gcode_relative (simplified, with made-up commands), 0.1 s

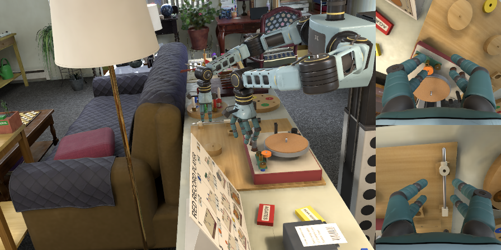R 555 -246 75, 1 2 -100, -5 -100 -2, 45, tips 19 -28 131, 19 33 132, -19 33 131, -19 -33 131. L 421 202 181, 0 -1 -100, 49 -87 0, 45, tips 18 31 131, 19 -30 131, -19 -31 131, -19 31 131. Base. Camera 555 1353 772, 6 -91 -42, -100 -2 -10

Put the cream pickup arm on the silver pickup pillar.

T1 G91 G1 X0.7 Y-0.9 Z0.1 A0.0 B0.0 C0.0 S31.4
T2 G91 G1 X0.0 Y0.0 Z0.0 A0.0 B0.0 C0.0 S45.4
